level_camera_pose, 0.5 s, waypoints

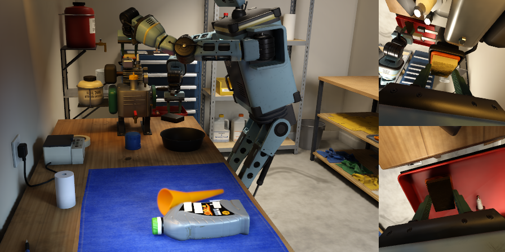R -72 575 2188, 1 100 1, -98 1 -18, 51. L -291 215 1974, -10 82 56, -98 0 -18, 51. Base. Camera 1353, 1 29 96, 100 -2 0
R482644797501600501402501482051 L427554743490582556402500482051 B500500500

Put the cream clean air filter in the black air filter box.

R482644797501600501402501482050 L427556743490582556402500482049
